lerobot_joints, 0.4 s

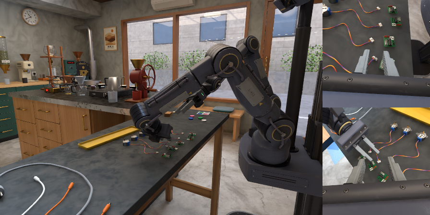R joints -48 33 -2 107 145 2 39, 429 204 145, 45 71 -54, 69 -66 -29, 46. L joints 25 35 -8 80 29 87 49, 461 305 47, -5 -79 -61, -100 4 3, 27. Torso joints 429. Camera 148 1040 349, 40 -89 -21, -91 -41 0
{"right_j1.pos": -48.0, "right_j2.pos": 33.1, "right_j3.pos": -2.2, "right_j4.pos": 107.0, "right_j5.pos": 145.0, "right_j6.pos": 2.0, "right_j7.pos": 39.3, "right_grip.pos": 42, "left_j1.pos": 25.4, "left_j2.pos": 35.0, "left_j3.pos": -8.1, "left_j4.pos": 80.0, "left_j5.pos": 29.3, "left_j6.pos": 87.3, "left_j7.pos": 49.2, "left_grip.pos": 24, "t1.pos": 429.3}

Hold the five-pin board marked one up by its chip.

{"right_j1.pos": -48.3, "right_j2.pos": 33.0, "right_j3.pos": -2.5, "right_j4.pos": 107.1, "right_j5.pos": 145.1, "right_j6.pos": 2.0, "right_j7.pos": 39.5, "right_grip.pos": 42, "left_j1.pos": 25.6, "left_j2.pos": 25.3, "left_j3.pos": -10.6, "left_j4.pos": 94.3, "left_j5.pos": 35.2, "left_j6.pos": 72.5, "left_j7.pos": 53.2, "left_grip.pos": 24, "t1.pos": 429.4}
